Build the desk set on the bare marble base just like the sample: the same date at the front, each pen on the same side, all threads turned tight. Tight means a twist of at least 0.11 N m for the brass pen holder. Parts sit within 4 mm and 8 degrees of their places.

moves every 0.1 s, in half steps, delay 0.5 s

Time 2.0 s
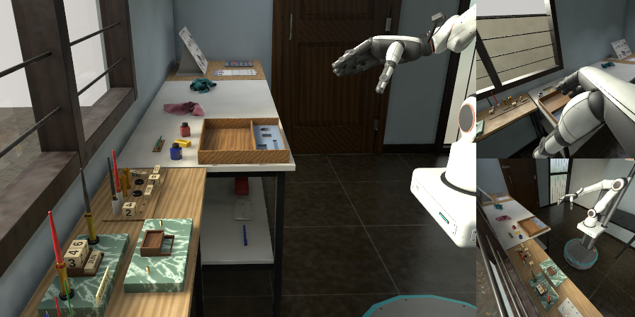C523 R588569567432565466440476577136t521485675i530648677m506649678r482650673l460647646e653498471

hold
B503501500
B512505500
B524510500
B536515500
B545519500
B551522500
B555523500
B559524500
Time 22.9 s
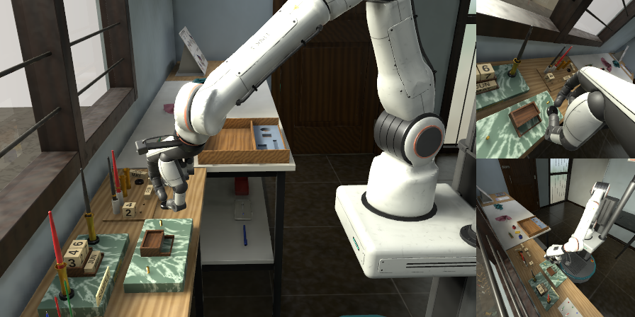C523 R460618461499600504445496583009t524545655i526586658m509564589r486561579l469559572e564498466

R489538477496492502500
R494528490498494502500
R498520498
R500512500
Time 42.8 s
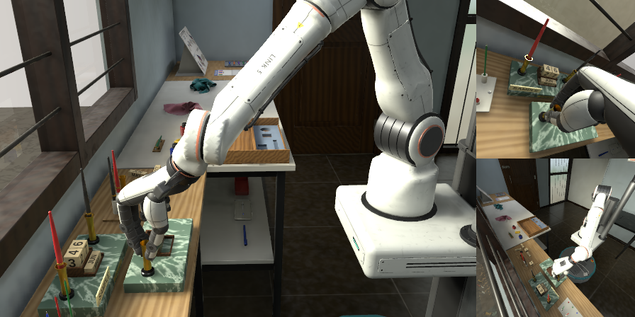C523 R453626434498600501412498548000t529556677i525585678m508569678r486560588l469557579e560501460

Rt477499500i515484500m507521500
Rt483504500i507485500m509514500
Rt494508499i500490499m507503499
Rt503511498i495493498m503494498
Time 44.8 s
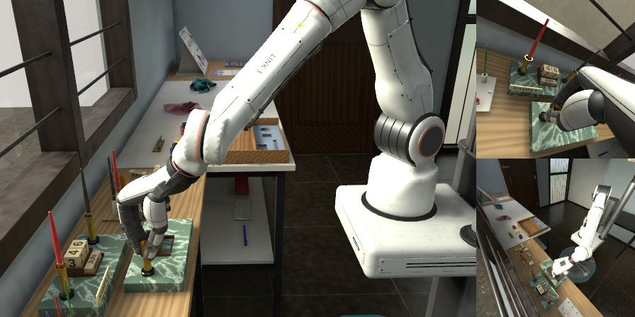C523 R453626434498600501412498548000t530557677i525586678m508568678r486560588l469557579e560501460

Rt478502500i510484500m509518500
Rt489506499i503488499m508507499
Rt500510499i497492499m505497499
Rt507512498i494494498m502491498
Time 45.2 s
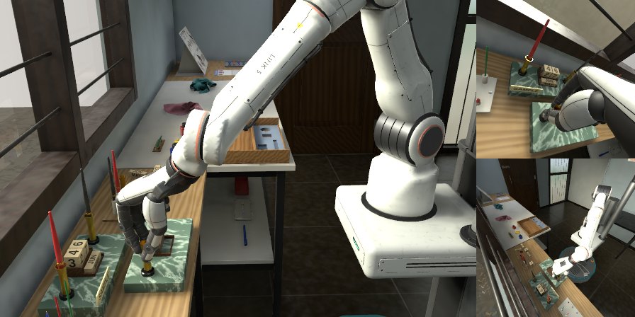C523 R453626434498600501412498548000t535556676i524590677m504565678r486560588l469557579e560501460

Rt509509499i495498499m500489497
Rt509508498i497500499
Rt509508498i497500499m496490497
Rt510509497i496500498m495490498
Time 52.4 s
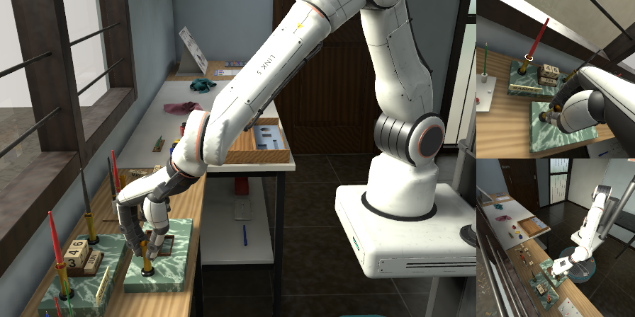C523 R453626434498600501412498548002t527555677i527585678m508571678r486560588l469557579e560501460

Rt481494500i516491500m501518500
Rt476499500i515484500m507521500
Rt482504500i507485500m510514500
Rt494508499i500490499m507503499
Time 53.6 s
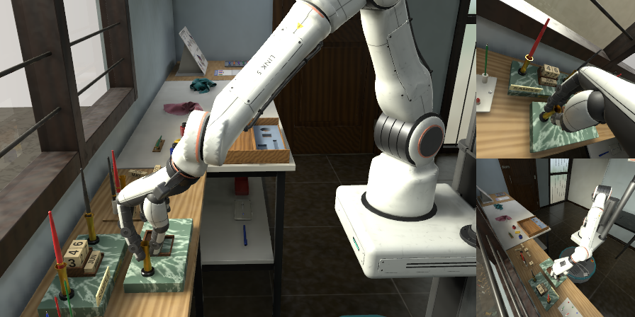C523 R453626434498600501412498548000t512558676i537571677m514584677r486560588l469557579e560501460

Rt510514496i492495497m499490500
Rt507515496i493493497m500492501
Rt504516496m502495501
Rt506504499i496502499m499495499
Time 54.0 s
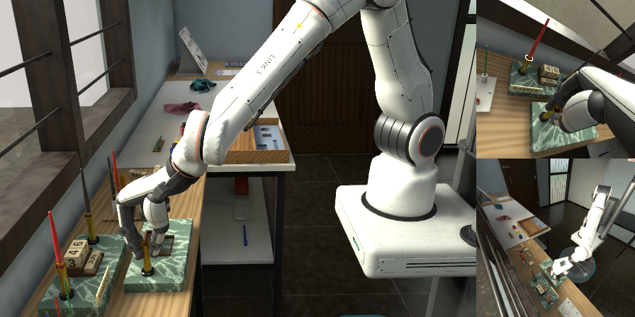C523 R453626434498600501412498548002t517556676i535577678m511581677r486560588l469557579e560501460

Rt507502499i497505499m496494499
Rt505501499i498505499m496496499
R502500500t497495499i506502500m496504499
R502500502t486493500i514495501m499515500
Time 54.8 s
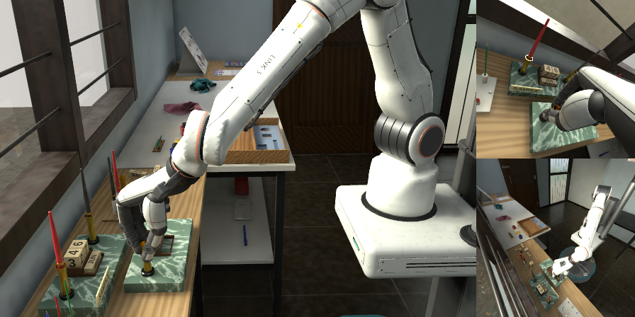C523 R453626434498600501412498548000t536558676i522589677m505564678r486560588l469557579e560501460

Rt507512498i494494498m502491498
Rt509509499i495498499m500489497
Rt509508498i497500499
Rt509508498i497500499m496490497
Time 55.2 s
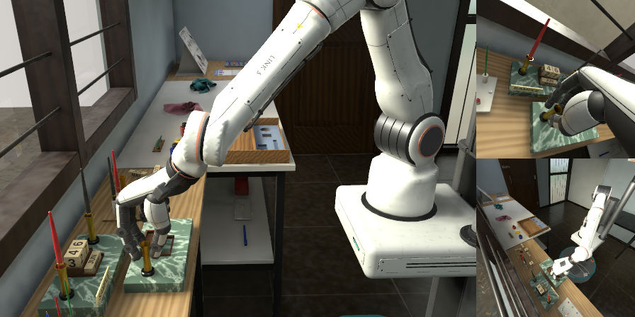C523 R453626434498600501412498548008t513552676i540578678m509585678r486560588l469557579e560501460

Rt510509496i496500498m495490497
Rt512510496i495499497m495489498
Rt512511496i493498497m496489499
Rt511513496i492496497m498489500
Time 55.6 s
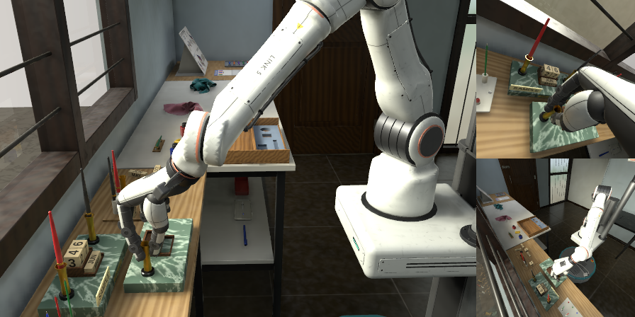C523 R453626434498600501412498548000t512558676i537572678m515584677r486560588l469557579e560501460

Rt509515496i493494497m500491500
Ri495491497m502494501
Rt506505499i496501499m501495500
Rt506503499i497504499m498495500
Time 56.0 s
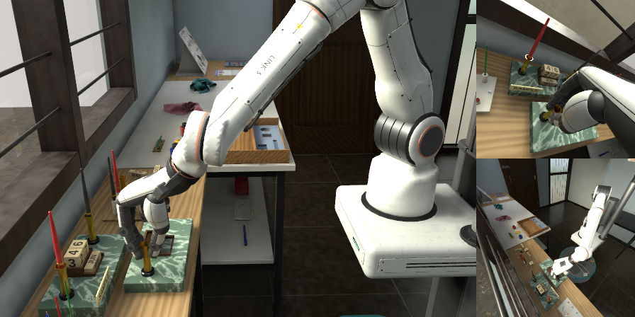C523 R453626434498600501412498548003t518555676i534579678m510579677r486560588l469557579e560501460

Rt506501499i497506499m496496499
Rt501498499i501504500m496501500
Rt490493500i511498500m497510500
Rt480495500i516489500m502519500
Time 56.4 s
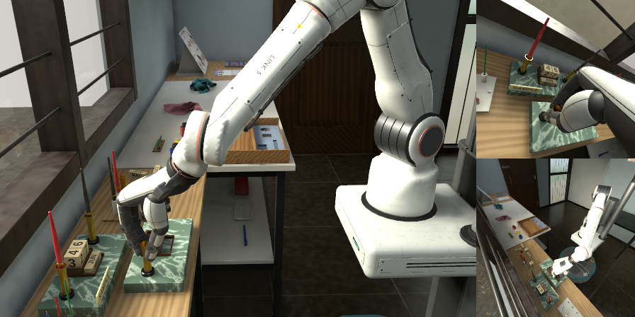C523 R453626434498600501412498548000t530556677i525585678m508568678r486560588l469557579e560501460

Rt477500500i513484500m508520500
Rt485505500i506486500m509512500
Rt496509499i499491499m506501499
Rt504512498i494493498m503493498
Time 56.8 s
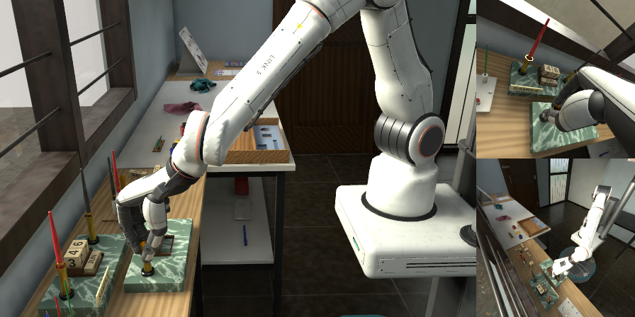C523 R453626434498600501412498548000t536557676i523591677m505565677r486560588l469557579e560501460

Rt507512498i494494498m501491498
Rt508508499i497499500m499490497
Rt509508498i497500499m497490497
Rt510509497i496500498m495490497
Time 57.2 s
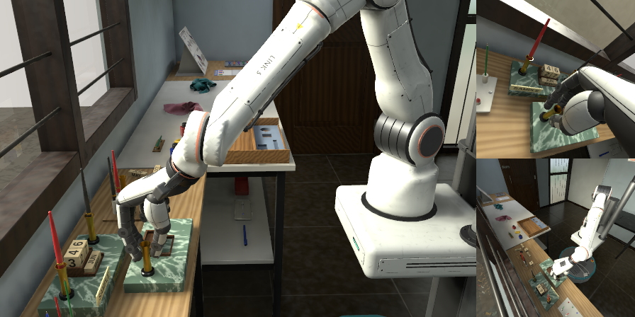C523 R453626434498600501412498548006t511554676i541575678m511586678r486560588l469557579e560501460

Rt511510496i495500497m495489497
Rt513511496i494499497m496488498
Rt511513496i493497497m497489500
Rt510514496i493494497m499490500
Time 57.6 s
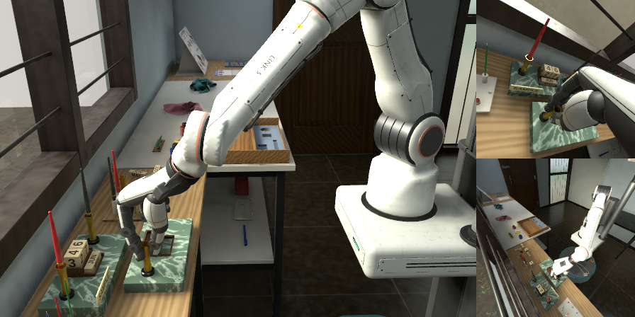C523 R453626434498600501412498548000t512558677i537573678m515584678r486560588l469557579e560501460

Rt506515496i494492497m501492501
Rt504515496i496491497
Rt506504499i496502500m499495500
Rt507502498i497506499m496495499
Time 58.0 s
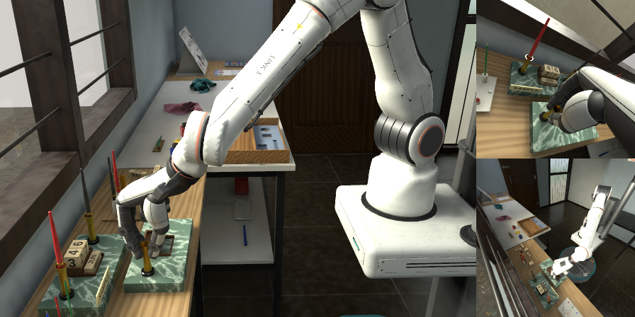C523 R453626434498600501412498548003t520555677i533581678m510578677r486560588l469557579e560501460

Rt505500499i499505499m496497499
Rt495495499i507502499m496506499
Rt483493500i515494500m500516500
Rt476498500i516486500m506521500
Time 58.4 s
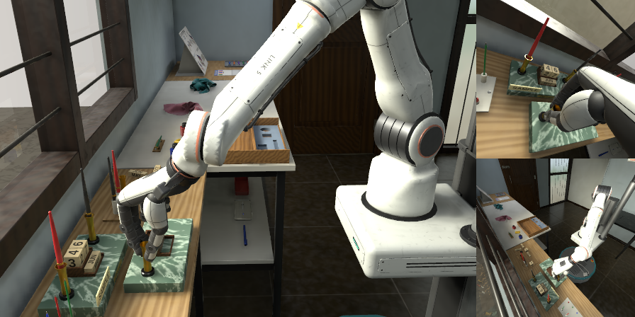C523 R453626435498600501412498548000t530556677i525585678m509568678r486560588l469557579e560501460

Rt481503500i509484500m509516500
Rt492507500i501488500m507505500
Rt502510499i495492499m504495499
Rt507512498i493494498m502491498
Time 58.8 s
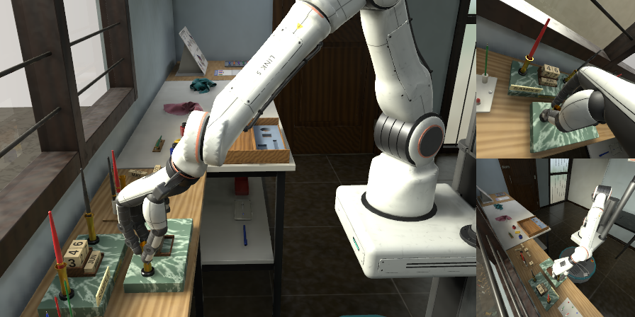C523 R453626434498600501412498548001t535556676i525590677m504566677r486560588l469557579e560501460

Rt508509498i496499499m500490496
Rt508508498i497500499m498490497
Rt510509497i497500499m496490497
Rt511509497i496500498m495489498
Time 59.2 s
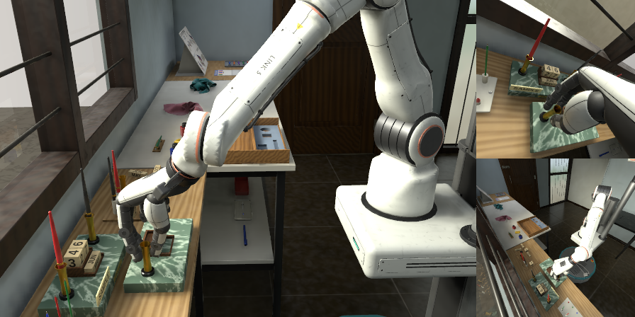C523 R453626434498600501412498548003t511556676i541574678m512587677r486560588l469557579e560501460

Rt512510496i495499497m495489498
Rt512512496i493498497m496488499
Rt510514496i492495497m498490500
Rt508515496i493493497m501491500
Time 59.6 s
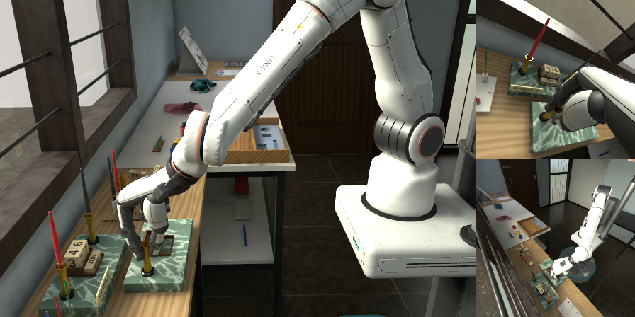C523 R453626434498600501412498548000t513557676i536574678m515584677r486560588l469557579e560501460

Rt504515496i495491497
Rt505505499i496501499m500495500
Rt506502499i497505499m497495500
Rt506501499i497506500m496495500
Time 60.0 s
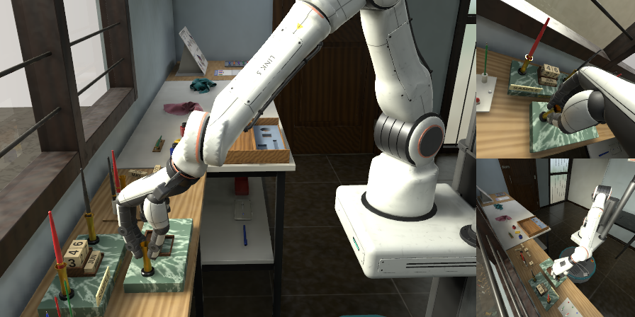C523 R453626434498600501412498548003t522555677i532582678m508576678r486560588l469557579e560501460

Rt500497499i504503500m496502499
R502500502t488493500i513497500m498513499
Rt478496500i517488500m504521500
Rt477501500i512484500m509520501
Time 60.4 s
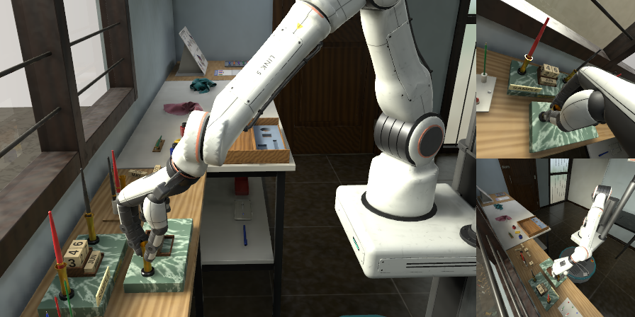C523 R453626434498600501412498548000t531556677i524585678m508568678r486560588l469557579e560501460

Rt487505499i504487499m509510500
Rt498509499i497491499m505498499
Rt506512498i494493498m502491497
Rt507512498i494495498m500491498
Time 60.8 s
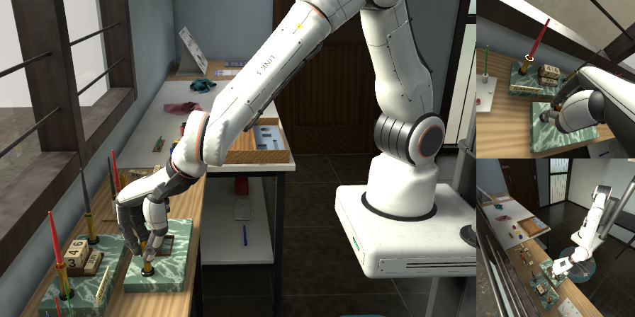C523 R453626434498600501412498548004t531554676i529589678m503569677r486560588l469557579e560501460

Rt509508498i497499499m499490497
Rt510508498i497500499m497490497
Rt511508497i496500498m496490497
Rt511510496i495499497m495489498
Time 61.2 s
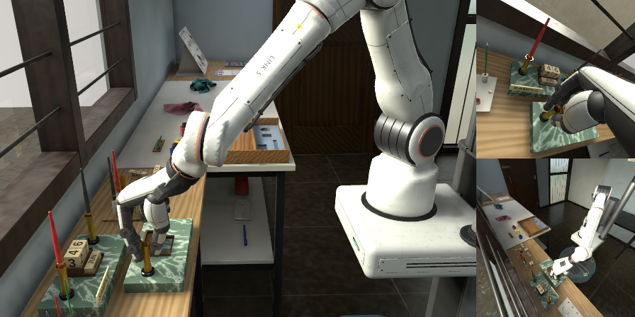C523 R453626434498600501412498548001t510557676i540573678m513586677r486560588l469557579e560501460

Rt512511496i494498497m496489499
Rt511513496i493496497m497489500
Rt509515496i492494497m499491500
Ri493492496m501493500
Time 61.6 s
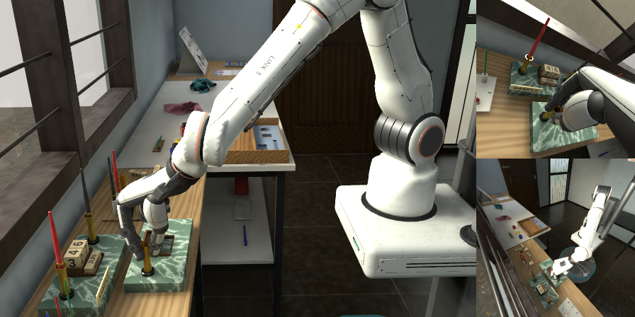C523 R453626434498600501412498548000t513557676i536574678m514583677r486560588l469557579e560501460

Rt504515496
Rt506503499i497503499m498496500
Rt507501499i497506500m496495500
Rt504499499i500505500m496498500
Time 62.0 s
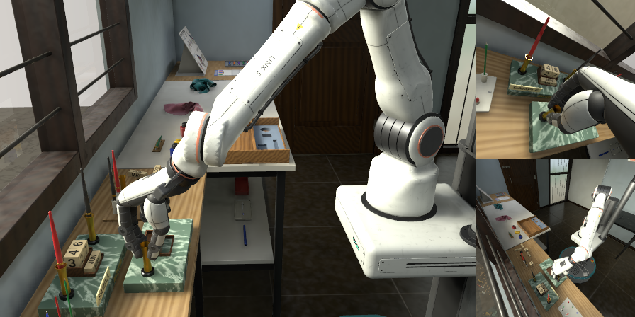C523 R453627434498600501412498548003t524555677i530584678m509574678r486560588l469557579e560501460

Rt493494499i509500500m496508499
Rt482494500i516491500m501518500
Rt477499500i515484500m507521500
Rt483504500i507485500m510514500
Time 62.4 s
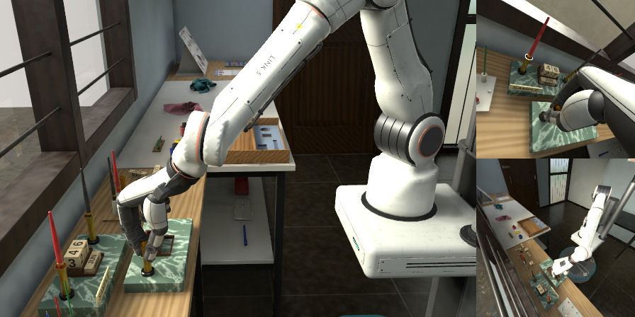C523 R453627434498600501412498548000t531556677i524586678m508567678r486560588l469557579e560501460

Rt494508499i500490499m507503499
Rt503511498i495493498m503494498
Rt507512498i494495498m501490498
Rt508509499i496499500m499490498
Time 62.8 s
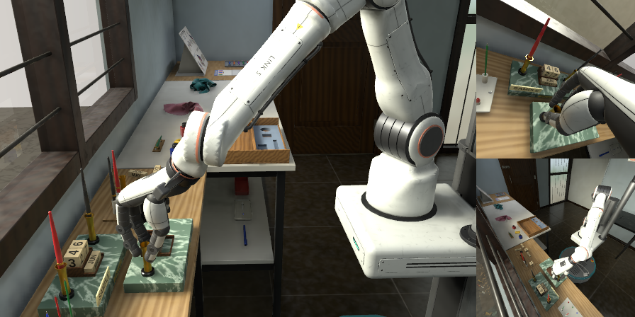C523 R453626434498600501412498548007t526552676i533587678m503574677r486560588l469557579e560501460

Rt509508498i497500499
Rt510509497i497500498m496490497
Rt511510496i496499497m496490497
Rt512511496i494499497m496489498
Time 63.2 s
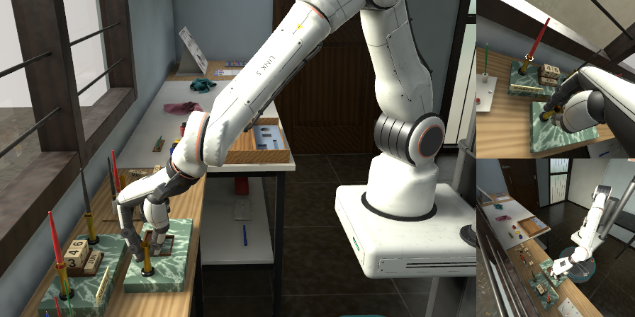C523 R453627434498600501412498548000t511558676i538572677m513585677r486560588l469557579e560501460

Rt512512496i493498497m497488499
Rt512513496i492496497m498488500
Rt512515496i493494497m500489499
Rt511516496m501491499
